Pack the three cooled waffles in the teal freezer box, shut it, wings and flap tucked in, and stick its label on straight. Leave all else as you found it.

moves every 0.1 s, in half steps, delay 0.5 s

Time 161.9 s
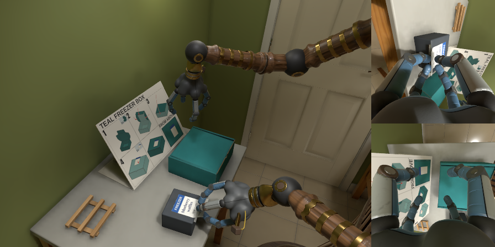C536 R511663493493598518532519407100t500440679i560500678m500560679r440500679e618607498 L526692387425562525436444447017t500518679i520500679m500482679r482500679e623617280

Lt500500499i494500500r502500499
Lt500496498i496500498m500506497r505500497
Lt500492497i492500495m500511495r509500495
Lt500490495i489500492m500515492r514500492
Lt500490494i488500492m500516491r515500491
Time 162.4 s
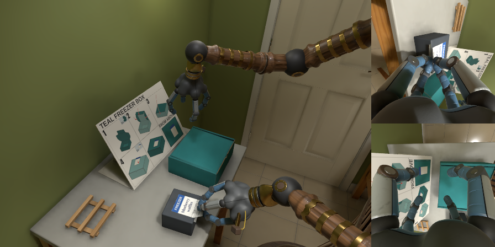C536 R511663493493598518532519407100t500440679i560500678m500560679r440500679e618607498 L526692387425562525436444447004t500512680i514500680m500488681r488500680e623617280

L502490499t500493496i492500495m500512494r511500494
L504472499499500496500
L508452498498500494500
L511436497
L509420502t500492496i491500495r511500494
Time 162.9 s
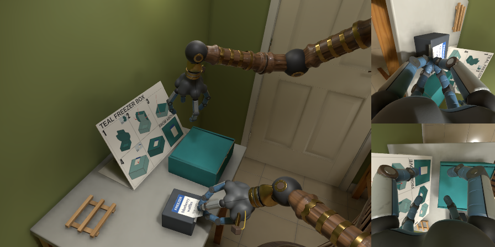C536 R511663493493598518532519407100t500440679i560500678m500560679r440500679e618607498 L526692387425562525436444447002t500511679i511500679m500489680r489500680e623617280

L501410510t500491495i490500494m499513492r512500493
L498420536500502500500i488500493m499514492r514500492
L503450572500504500500t500490495
L509478600
L512494611500504500500
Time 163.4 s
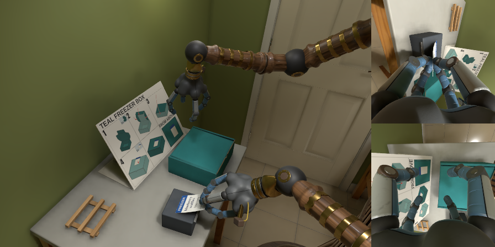C536 R511663493493598518532519407100t500440679i560500678m500560679r440500679e618607498 L527682386427564525435446447002t500511679i512500679m500489680r489500680e622614277

L514502611500506500500m499515492
L516504610
L518502609500504500500
L518502609500506500500
L516504610500506500500
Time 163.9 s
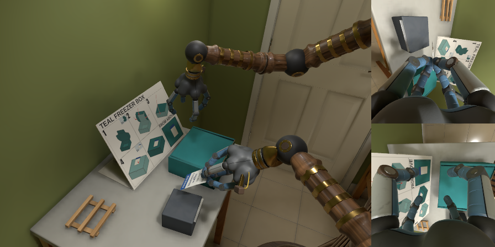C536 R511663493493598518532519407100t500440679i560500678m500560679r440500679e618607498 L528666403428564526433446449001t500510680i512500679m500489680r489500680e617622285

L516504610500506500500
L516504608500506500500
L516502608502506499500
L516502602502506499500
L513502586499506498500
